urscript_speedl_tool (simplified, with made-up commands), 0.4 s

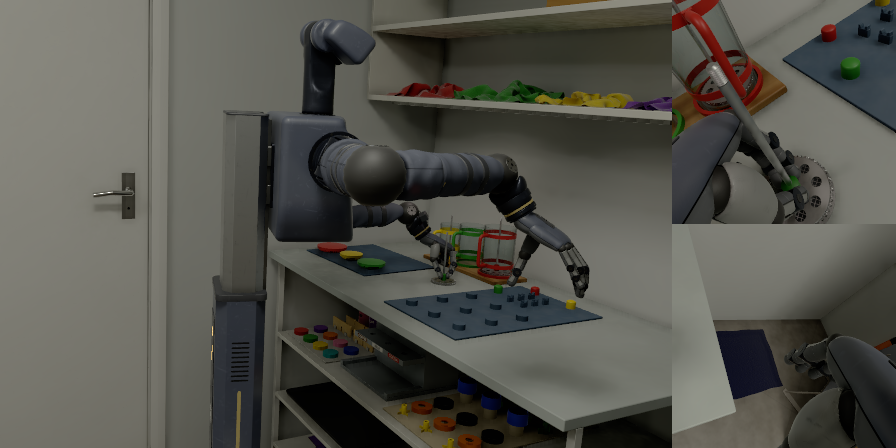R 399 324 1235, 0 100 0, 96 0 -29, 96, tips 15 -12 123, 21 106 124, 4 106 125, -13 107 122, -28 104 102. L 365 540 2112, 8 94 -33, -98 1 -19, 7, tips 21 -34 124, 23 -56 125, 6 -56 123, -10 -40 58, -21 -41 53. Base. Camera 565, 1 19 98, 100 -5 0

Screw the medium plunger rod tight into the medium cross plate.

right: speedl(in_tool([0.000, 0.000, 0.000, 0.00, 0.00, 0.00]), a=5)
right: rq_move(0)
right: set_thumb([0.000, 0.000, 0.000])
right: set_index([0.000, 0.000, 0.000])
right: set_middle([0.000, 0.000, 0.000])
right: set_ring([0.000, 0.000, 0.000])
right: set_little([0.000, 0.000, 0.000])
left: speedl(in_tool([-0.002, -0.004, 0.000, -0.37, 0.00, 1.00]), a=5)
left: rq_move(255)
left: set_thumb([-0.005, -0.005, -0.003])
left: set_index([0.000, 0.000, 0.000])
left: set_middle([0.001, -0.003, 0.001])
left: set_ring([0.000, -0.002, -0.004])
left: set_little([-0.001, -0.001, -0.003])
set_base([0.000, 0.000, 0.000])
